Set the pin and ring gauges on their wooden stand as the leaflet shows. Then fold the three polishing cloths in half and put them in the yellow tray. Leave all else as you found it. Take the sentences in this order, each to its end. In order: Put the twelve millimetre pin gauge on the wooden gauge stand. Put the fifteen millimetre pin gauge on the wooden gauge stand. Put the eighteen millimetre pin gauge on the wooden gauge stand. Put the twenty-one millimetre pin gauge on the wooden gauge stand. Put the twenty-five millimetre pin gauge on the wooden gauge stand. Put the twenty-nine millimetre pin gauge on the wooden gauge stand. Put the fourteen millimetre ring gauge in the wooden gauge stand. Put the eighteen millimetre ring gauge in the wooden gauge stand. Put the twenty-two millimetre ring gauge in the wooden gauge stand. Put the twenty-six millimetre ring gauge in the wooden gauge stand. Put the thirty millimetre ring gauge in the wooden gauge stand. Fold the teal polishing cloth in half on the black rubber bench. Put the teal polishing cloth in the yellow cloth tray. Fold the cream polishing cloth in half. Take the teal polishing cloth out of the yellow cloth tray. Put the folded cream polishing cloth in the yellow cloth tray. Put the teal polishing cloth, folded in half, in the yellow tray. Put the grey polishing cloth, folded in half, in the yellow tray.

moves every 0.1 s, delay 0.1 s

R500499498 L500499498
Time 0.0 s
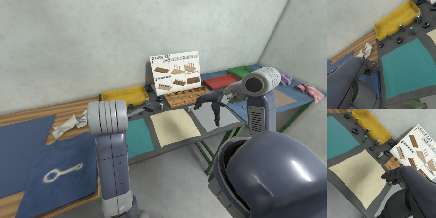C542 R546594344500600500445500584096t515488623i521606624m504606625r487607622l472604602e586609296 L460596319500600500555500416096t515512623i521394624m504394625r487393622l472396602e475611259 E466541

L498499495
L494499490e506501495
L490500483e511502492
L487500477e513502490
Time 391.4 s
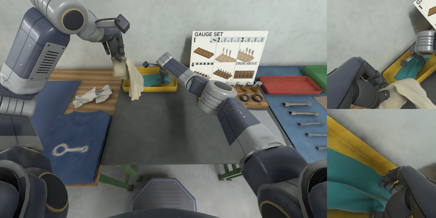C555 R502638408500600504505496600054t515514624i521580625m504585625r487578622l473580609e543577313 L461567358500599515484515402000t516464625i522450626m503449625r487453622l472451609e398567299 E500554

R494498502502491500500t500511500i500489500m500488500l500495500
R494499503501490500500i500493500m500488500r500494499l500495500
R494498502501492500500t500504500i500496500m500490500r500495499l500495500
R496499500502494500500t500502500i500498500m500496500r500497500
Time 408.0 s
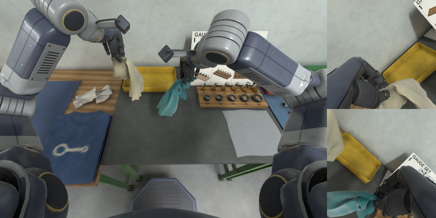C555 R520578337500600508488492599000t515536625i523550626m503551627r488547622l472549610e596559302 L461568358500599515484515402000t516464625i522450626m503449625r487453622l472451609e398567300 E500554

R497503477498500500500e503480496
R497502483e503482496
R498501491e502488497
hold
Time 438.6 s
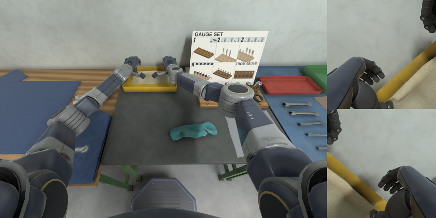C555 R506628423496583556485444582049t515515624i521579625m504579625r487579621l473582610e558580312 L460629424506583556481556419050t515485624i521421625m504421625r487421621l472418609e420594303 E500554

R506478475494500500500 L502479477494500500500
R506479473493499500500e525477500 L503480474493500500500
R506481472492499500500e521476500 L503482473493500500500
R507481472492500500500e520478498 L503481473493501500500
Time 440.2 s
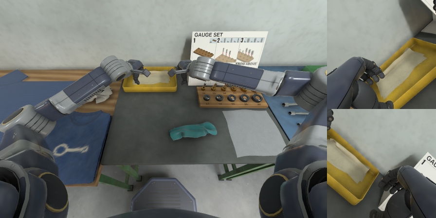C555 R526610375496597525484475596050t515515624i521579625m504580625r487579621l473582610e599555299 L471610378504597525481526405050t515486624i521421625m504420625r487421621l472418609e399584296 E500554

R519501472496500499500 L515500472496500501500
R519501472495500499500e517492483 L515501472496500501500e503498504
R519501473495500499500e516491482 L515501471495500501500e503497505
R519501473495500499500e516493480 L515501471495500501500e505498506
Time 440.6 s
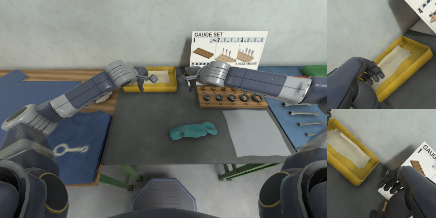C555 R534610363498598518484481597050t515515624i521579625m504580625r487579621l473582610e607553291 L477610365503598519481520404050t515486624i521421625m504420625r487421621l472418609e400584297 E500554

R519501472496500500500e516493479 L515501472495500500500e507500506
R519500472496500500500 L515501472495500500500e508500506
R519501472495500499500 L515501471496500501500e509500507
R519502472495500499500 L514501471496500501500e510500508
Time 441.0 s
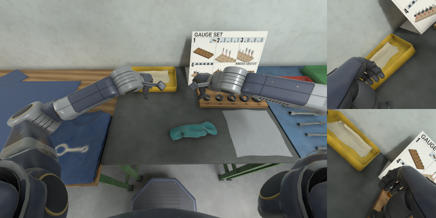C555 R542611351498599512484488598050t515515624i521579625m504580625r487579621l473582610e615550281 L483611353502599512481513403050t515486624i521421625m504420625r487421621l472418609e403584299 E500554

R519501473496500499500 L514501472495500501500e512500509
R518501473496501499500 L515501472495500501500e512501509
R518501473496500499500 L515501472496500501500e513500509
R518501474496500499500 L513501473496500501500
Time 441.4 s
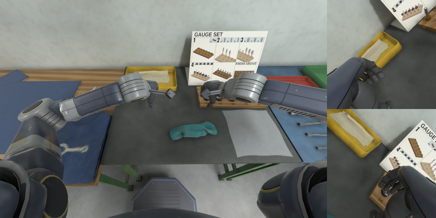C555 R550612339499600506485494599050t515515624i521579625m504580625r487579621l473582610e620546269 L490612340501600506481506402050t515486624i521421625m504420625r487421621l472418609e408584302 E500554

R516501476496500500500 L512500476496500500500
R512500481497500500500 L509500481497500500500
R508500486498500499500 L506501486498500500500
R504500492 L503500492
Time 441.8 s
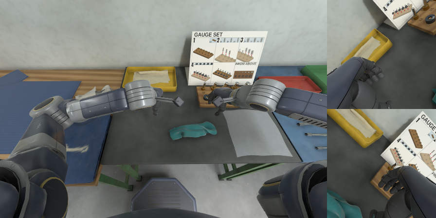C554 R557612329500600501485499599050t515515624i521579625m504580625r487579621l473582610e623544258 L494612331500600501481501402050t515486624i521421625m504420625r487421621l472418609e413585306 E500554

R501500497499500500500
hold
R499499500
L500500499
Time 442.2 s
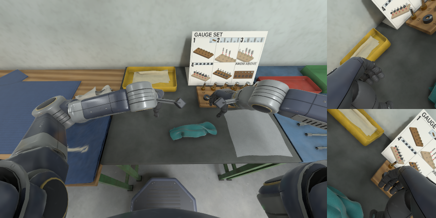C555 R558612328500600500485500599050t515515624i521579625m504580625r487579621l473582610e624544255 L495612329500600501481501402050t515486624i521421625m504420625r487421621l472418609e414585306 E500554

hold
R499499500
R498500501
R498500500
hold
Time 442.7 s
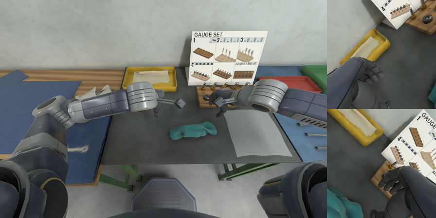C555 R557612329500600500485500599050t515515624i521579625m504580625r487579621l473582610e624544256 L495613329500600501481501402050t515486624i521421625m504420625r487421621l472418609e415585306 E500554

hold
L501502496500498500500t500495500i500505500m500505500r500505500l500504500
L504505493500496500500
L508509490500494500500t500499500i500501500m501500500l500504500
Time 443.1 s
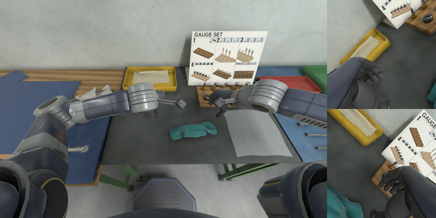C555 R557612329500600500485500599050t515515624i521579625m504580625r487579621l473582610e624544256 L496613329500600500483500401046t515483624i521423625m504423625r487423621l472421609e415585306 E500554

L510512488500492500500t500494499i500502500m500501500
L511514486500491501500t500499500i500501500m500501500e522505507
L512514485500490501500t500495500i500503500e524505507
L512514485500490500500t500501500i500499500m500499500
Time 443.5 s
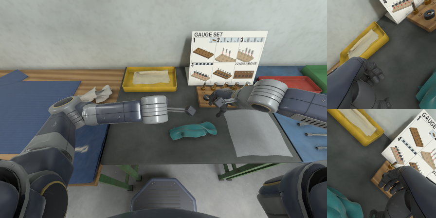C555 R557612329500600500485500599050t515515624i521579625m504580625r487579621l473582610e624544256 L500619324499600500495500400040t515480624i521426625m504425625r487425621l472423609e423588308 E500554

L512515485500490500500i500500501m500501500
L512515485500490500500t500502500i500499500
L513514485500490500500i500501500e525504503
L512514485500490500500e523496506
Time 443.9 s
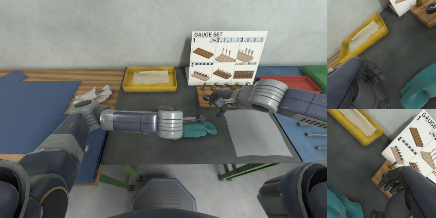C555 R557612329500600500485500599050t515515624i521579625m504580625r487579621l473582610e624544256 L506626317500600500511500401040t515480624i521425626m504426625r487425621l472423609e434592309 E500554

L510512487500491500500e521494506
L508510490500493500500e516496504
L505507492500495500500e512497502
L502503495
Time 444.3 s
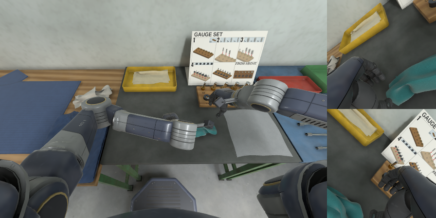C555 R557612329500600500485500599050t515515624i521579625m504580625r487579621l473582610e623544256 L510631312499600500523500403039t515480624i521426625m504426625r487425621l472423609e443591311 E500554

hold
hold
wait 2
L498500500
L498500501
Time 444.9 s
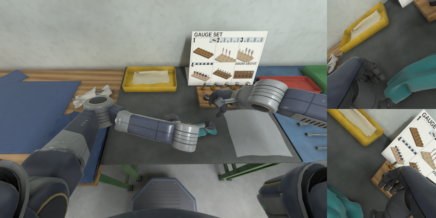C555 R557612329500600500485500599050t515515624i521579625m504580625r487579621l473582610e623544256 L511631312499600500524500403039t515480624i521426625m504426625r487425621l472423609e445591311 E500554

hold
hold
hold
L499502499e500496502
L500505499e500494503
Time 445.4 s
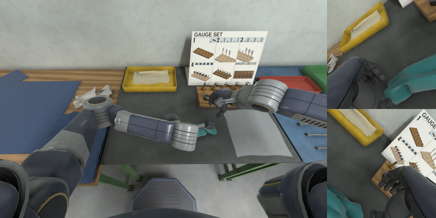C555 R557612329500600500485500599050t515515624i521579625m504580625r487579621l473582610e623544256 L510631312499600500524500403039t515480624i521426625m504426625r487425621l472423609e445590311 E500554

L500507499e500495502
L501509498e500496502
L501510499
L500510499
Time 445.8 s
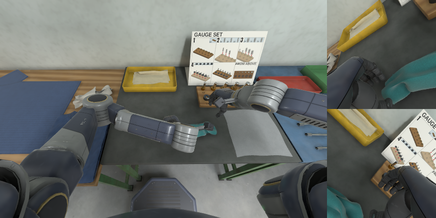C555 R557613329500600500485500599050t515515624i521579625m504580625r487579621l473582610e623544256 L511635312499600500524500403039t515480624i521426625m504426625r487425621l472423609e445588312 E500554

L500508499
L500506499
hold
hold
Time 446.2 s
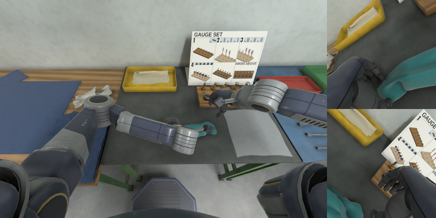C555 R557612329500600500485500599050t515515624i521579625m504580625r487579621l473582610e623544256 L511638312499600500524500403039t515480624i521426625m504426625r487425621l472423609e445590312 E500554

Lt500496500i500504500m500504500r500504500l500503500
Li500505500m500505500r500505500l500504500
Lt500496500i500505500r500505500l500504500
Lt500496500i500505500m500505500r500505500l500504500
